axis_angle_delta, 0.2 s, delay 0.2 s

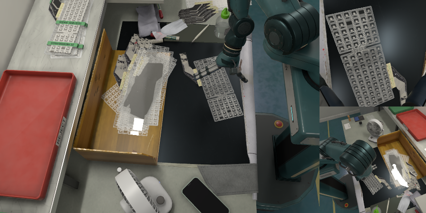R 323 -85 85, 17 40 -90, 97 10 23, 106, tips 0 -93 100, 10 93 101, -10 93 101. Camera 429 429 933, 11 -43 -90, -99 -10 -7

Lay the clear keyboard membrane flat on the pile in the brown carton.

position: 0.9 -0.6 0.1; rotation: 0.31 -0.02 -0.95 34.9; thumb: 0.0 0.0 0.0; index: 0.0 0.1 0.0; middle: 0.0 0.1 0.0
